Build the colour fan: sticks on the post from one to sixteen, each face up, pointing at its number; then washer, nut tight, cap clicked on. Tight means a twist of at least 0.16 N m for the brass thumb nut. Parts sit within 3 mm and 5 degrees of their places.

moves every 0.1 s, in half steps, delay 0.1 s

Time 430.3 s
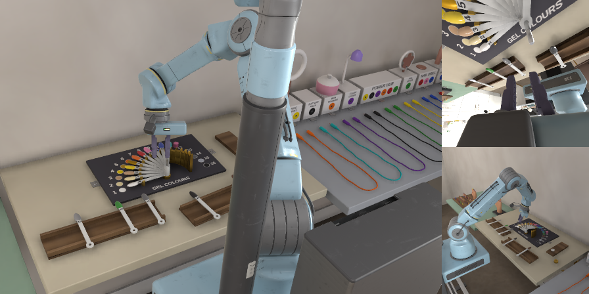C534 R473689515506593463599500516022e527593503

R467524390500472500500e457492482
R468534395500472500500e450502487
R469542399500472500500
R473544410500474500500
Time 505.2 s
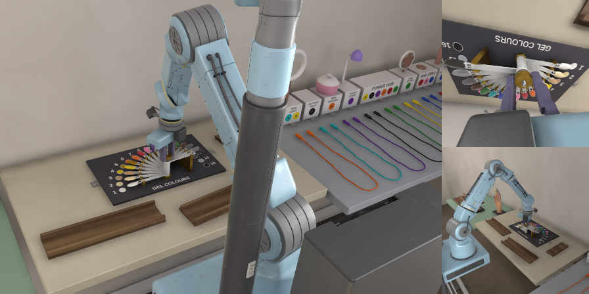C534 R482698533500600500435500424025e496585480

R504500493500572502500
R501500496500540502500
hold
R500500500500502502500
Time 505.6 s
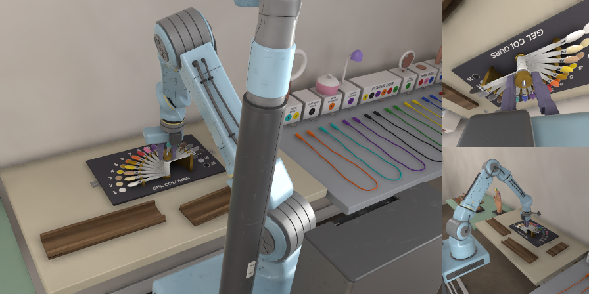C534 R483698531500600501405500469025e490586476

hold
R500500500500500500511
hold
hold
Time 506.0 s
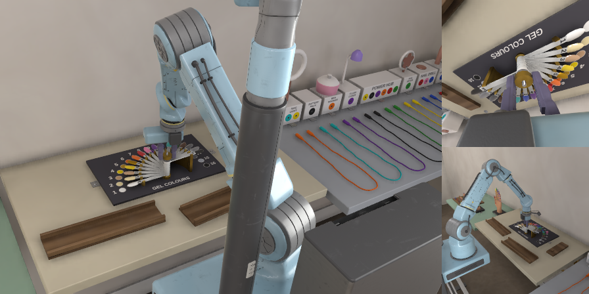C534 R483698531500600501405501470029e490586476

hold
R500500500500496502500
R501500504500476502500
R502500509500450500500
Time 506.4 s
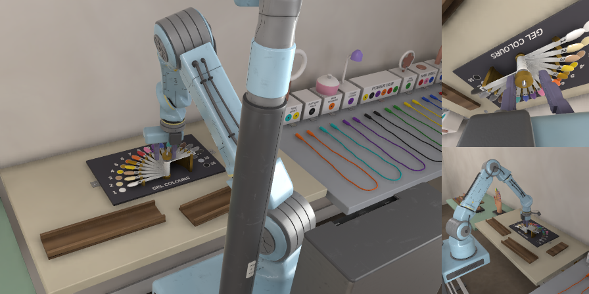C534 R483698531500600501405500469036e490586476

R499500512500420498500e533496526
R493500513500400500500
R488498510500392500500
R484498507500392500500
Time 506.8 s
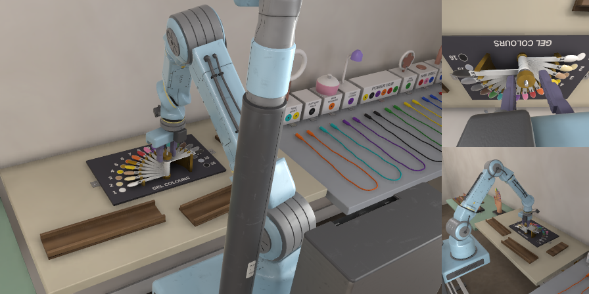C534 R482698534500600500436500423036e497585481

R483498504500390500500
R485500501500390498500
R484500497502390498500
R485500495500390500500e533500519
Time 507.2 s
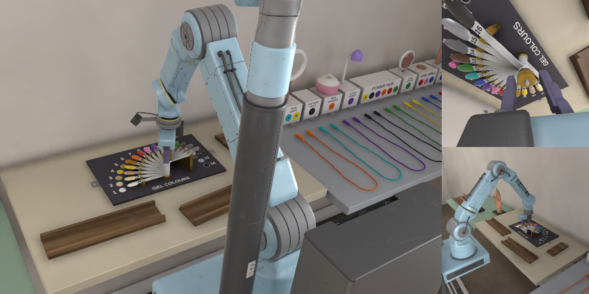C534 R479698534500600500514499401036e502585485

R488500491500390500500e534502522
R490500490500390500500
R491500486500390500500
R495502487500390498500
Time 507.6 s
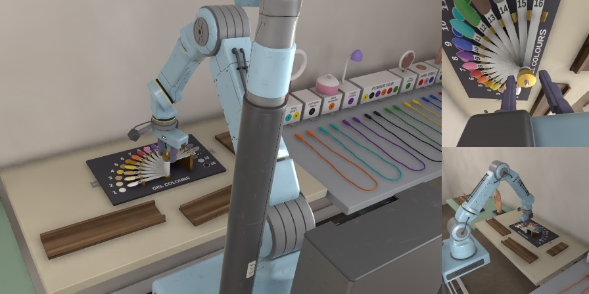C534 R476698533500600500582500443036e509585489

R497500485500390498500
R500500484500390500500
R505500485500388500500
R509500486500390500500e539502517
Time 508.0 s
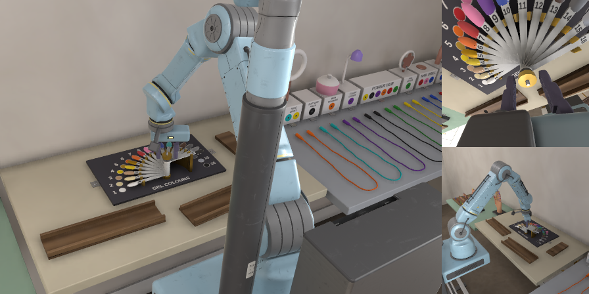C534 R475698529500600500597500524036e515585492

R511500486500390500500e541504517
R514500491502390500500e539504517
R514502493500392500500e537506516
R515502495500390498500e539510519
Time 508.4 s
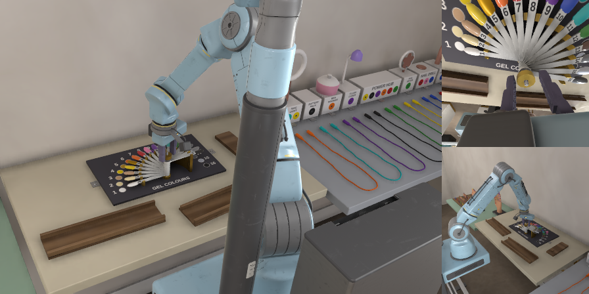C534 R478698527500600500548500588036e523586496

R516500500500390498500
R516500503500392500500
R513502505500394500500
R512500509500396500500e540520523
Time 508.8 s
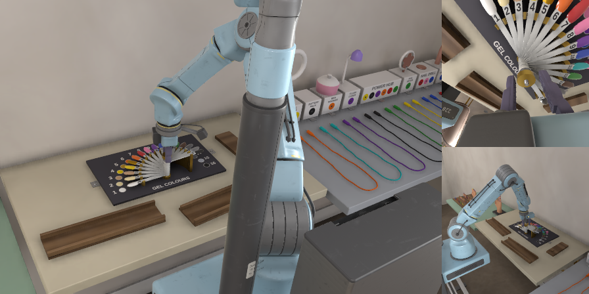C534 R481698527500600500467500594036e532588500

R508498510500410500500e538522523
R501500513500428500464e524520520
R498502508500454500500
hold
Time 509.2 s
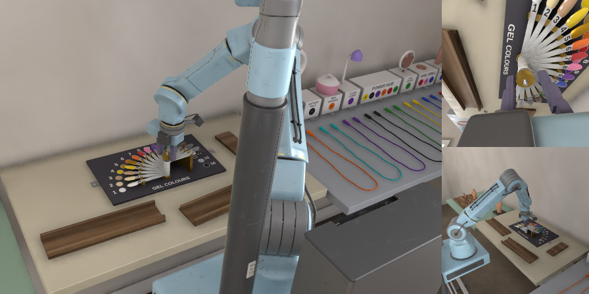C534 R482698529500600501414500552033e539593504

R500500500
hold
hold
R498500498500528500500
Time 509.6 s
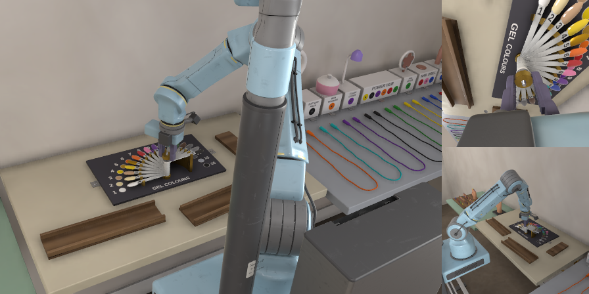C534 R482698529500600500411499546025e540593505

R495500495498556500500
R493500494500580500500e462478477
R491500494500596500500e455474472
R489500495500606500500
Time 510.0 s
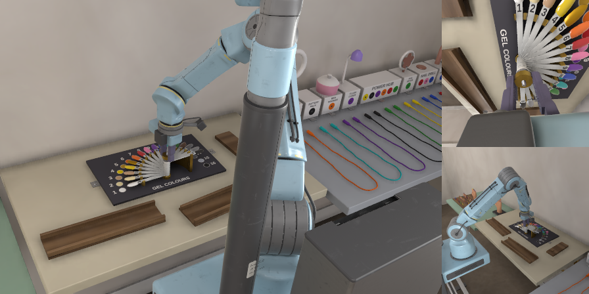C534 R481698528500600500441500581025e535590502

R488500497500610502500
R487500501500610502500
R487500503500610500500
R489500506500610500500
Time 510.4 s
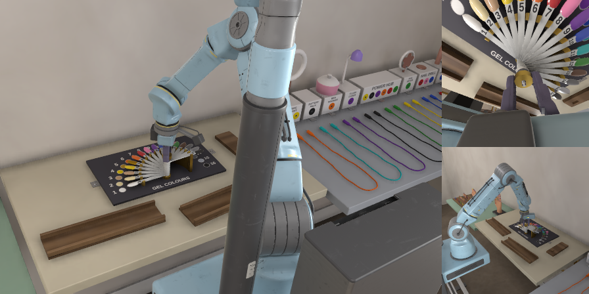C534 R479698527500600500520500598025e526587497

R488500508500610502500
R490500510500610502500
R492500510500610502500
R495500511500610502500e472498488
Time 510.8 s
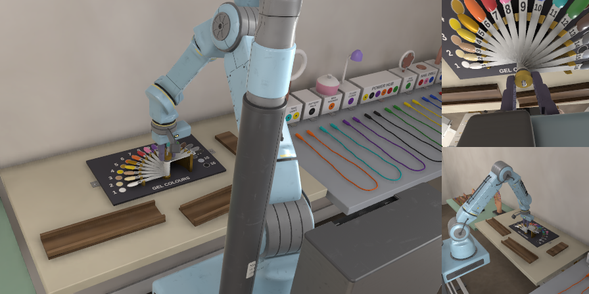C534 R477698529501600500586500551025e518585493

R497500512500610502500e474500488
R499500512500610502500e472500486
R501500513500612502500e470500485
R504500511500612502500e472500486
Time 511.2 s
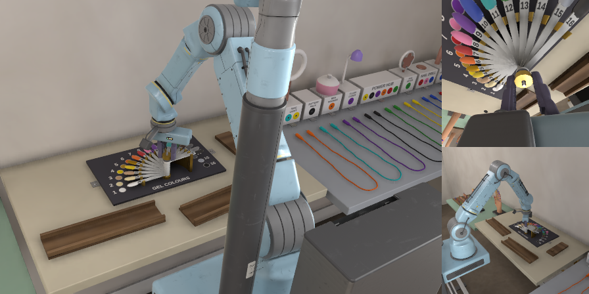C534 R477698531501600500596499471025e511585490

R506500510500610502500
R508500508500610502500
R509500506500610502500
R512500503500610500500
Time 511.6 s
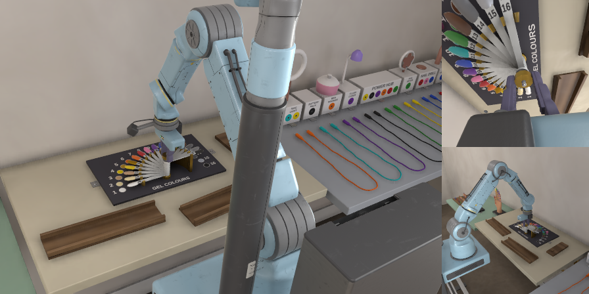C534 R478698533500600500542499409025e505585486

R512500501500608500500
R511500498500608502500
R511500496500610500500e473502482
R510502494500610500500e472504479
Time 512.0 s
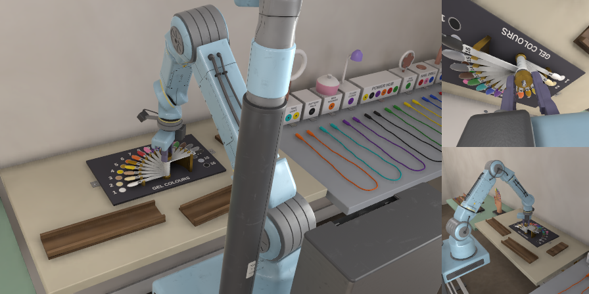C534 R481698533500600500461500408025e497585482

R508502492500608502500
R506502491500592502500
R504502493500572502500
R501502496500540502500
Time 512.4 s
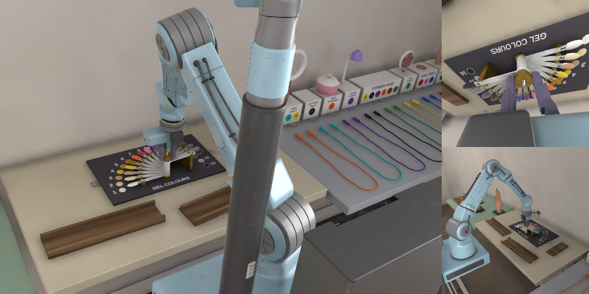C534 R483698532500600500409500459025e491586477

hold
hold
R500502500500498500511
hold
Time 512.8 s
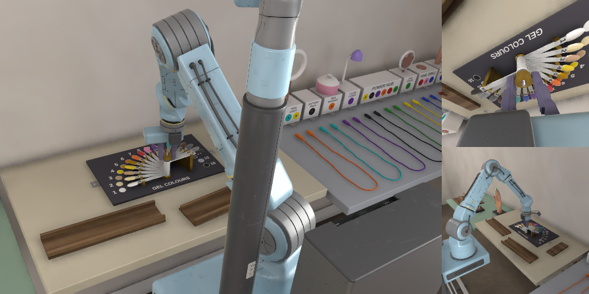C534 R483698531500600500405500470025e489587475

hold
R498500500500500502500
R498500500500498502500
R501500504500476500500
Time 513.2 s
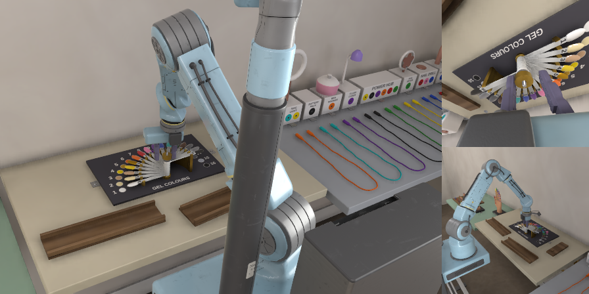C534 R483698531500600500405500470036e489587476

R502498509500448500500
R499498512500420500500
R493498511500400500500
R488500510500392498500
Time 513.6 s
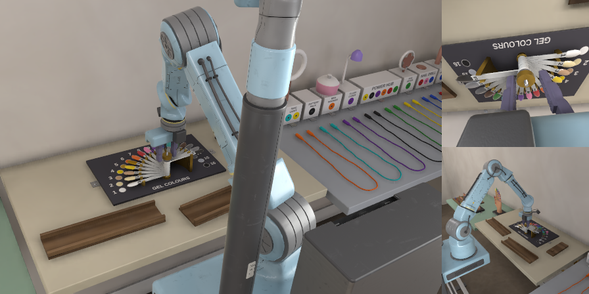C534 R483698533500600500428500430036e493586478

R486500507500390498500e535496526
R485500505500388500500
R485500501500390500500
R484500497500392500500
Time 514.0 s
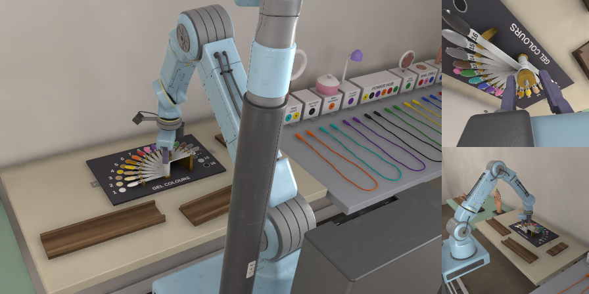C534 R480698535500600500504500400036e500585484

R485498495500392500500
R487500493500392500500
R488500489502390500500
R493500486502392498500
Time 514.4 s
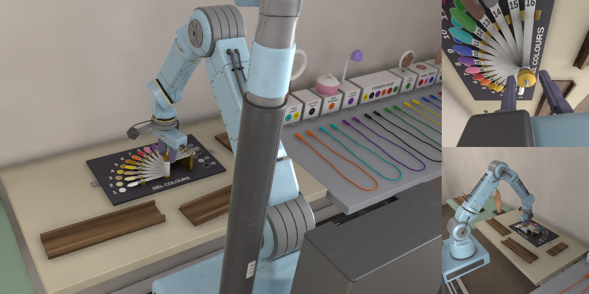C534 R476698533500600500576500435036e506585488

R495500485500390498500
R497500485500390498500e535502518
R501500486500392500500
R505500485500390500500
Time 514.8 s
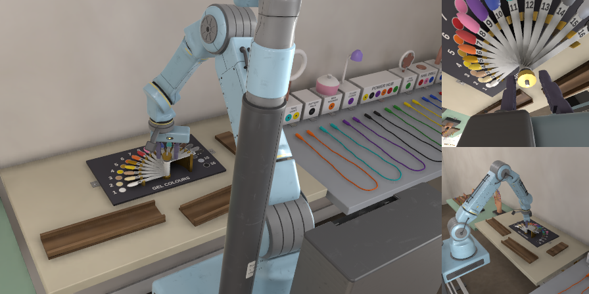C534 R475698530501600500599499513036e512585491

R507502485500388500500
R509502488500392500500
R512500490500390498500
R516500491500390498500
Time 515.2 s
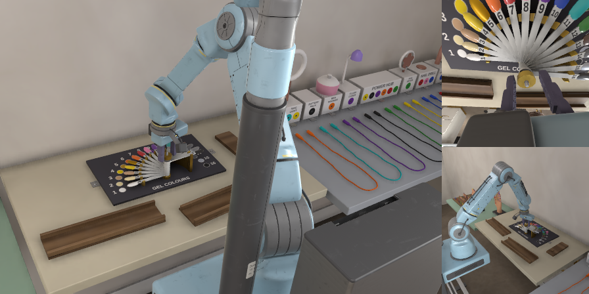C534 R477698527500600500557500582036e520585494

R515500495500390500500
R516500500500390500500
R516500502500390500500e546514524
R515500505500392500500
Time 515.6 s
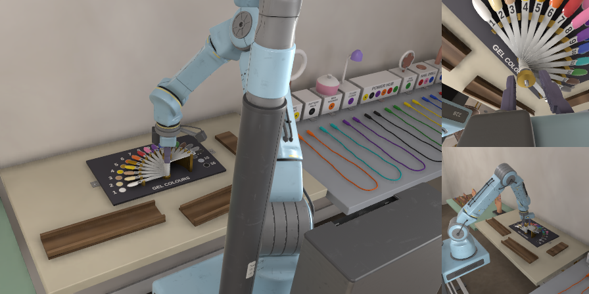C534 R480698526500600500477500597036e528587498

R512502509500396500500
R506502511500410500500
R501500513500428500464
R500500508500456500500
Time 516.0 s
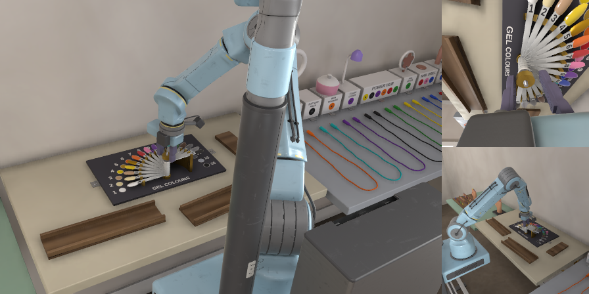C534 R483698528499600500418500558036e536590502

hold
R500500500500498500500
hold
hold
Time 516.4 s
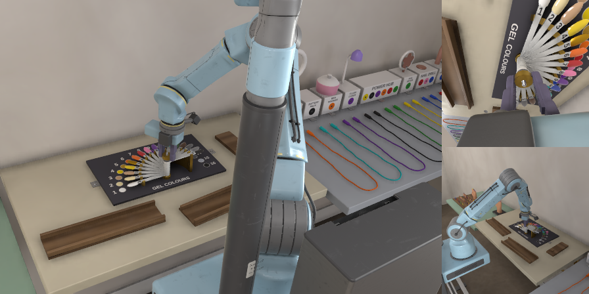C534 R482698529499600500411499546025e537592504

R498500498500528500500
R497500495500556500500
R493500494500580500500
R491500494500598500500e472488486
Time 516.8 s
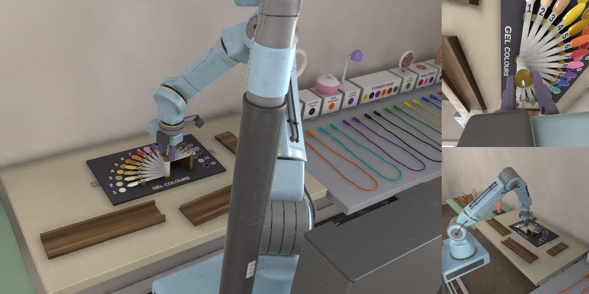C534 R482698528500600500427500568025e536590502

R489500495500608500500
R488500497500610500500
R487500501500608500500
R487500503500608502500
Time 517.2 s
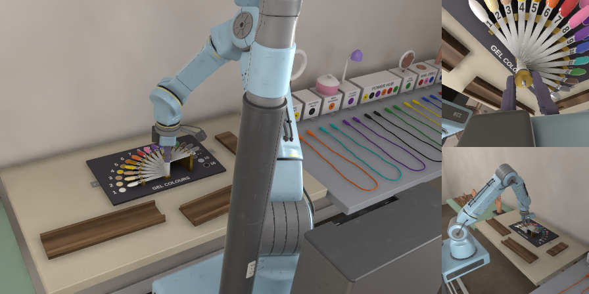C534 R480698527500600500499500600025e529587499

R489500506500610502500
R488500508500612502500
R490500510500610502500
R492500510500612502500
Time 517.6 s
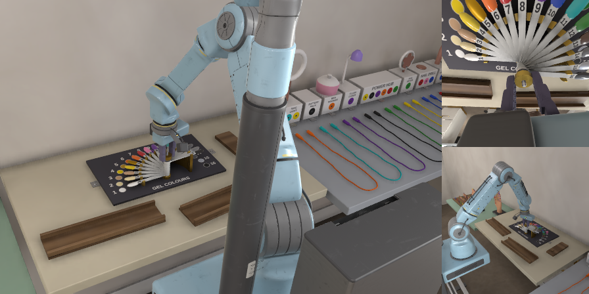C534 R477698528500600500573500568025e520585494

R495500511500612502500e472498486
R497500512500610502500e476500489
R499500512500608502500
R502500511500608502500
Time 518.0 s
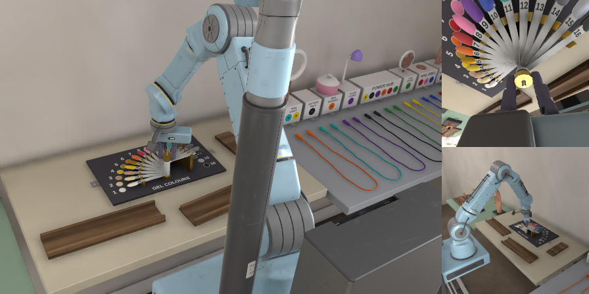C534 R477698531501600500600499490025e513585491

R504500511500610502500
R506500510500610502500
R508500508500610502500
R509500504500610502500
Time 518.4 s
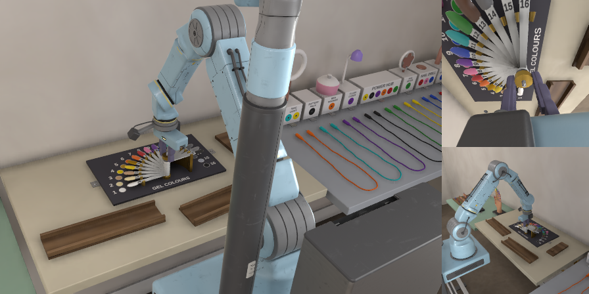C534 R478698533500600500560499420025e506585487

R512500503500610502500e475500482
R512500501500610500500e477500483
R511500498500608500500
R511500496500608502500
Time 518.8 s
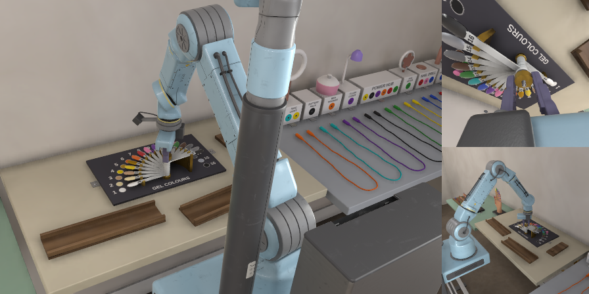C534 R480698534500600500480500402025e500585483

R510500494500608502500
R508502492500608502500
R506502491498592502500
R504502493498572502500
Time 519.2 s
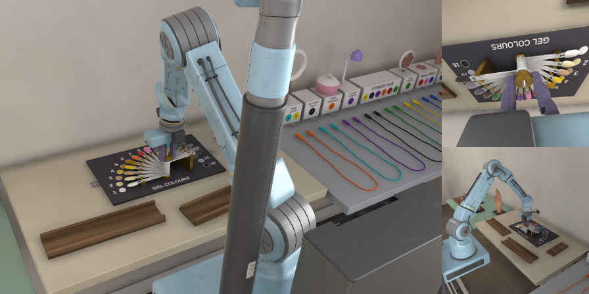C534 R482698532500600500416500446025e493586478

R501502496500542500500
hold
hold
R500502500500498500511
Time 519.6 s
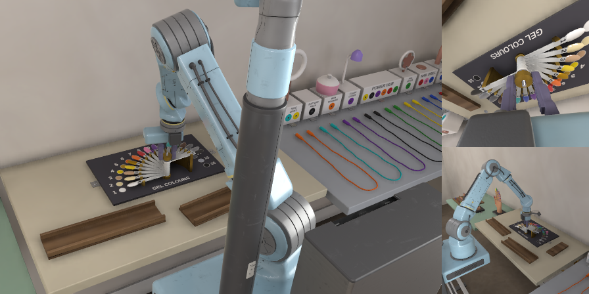C534 R483698531500600500405500470025e489587476

hold
hold
hold
R498500500500496500500
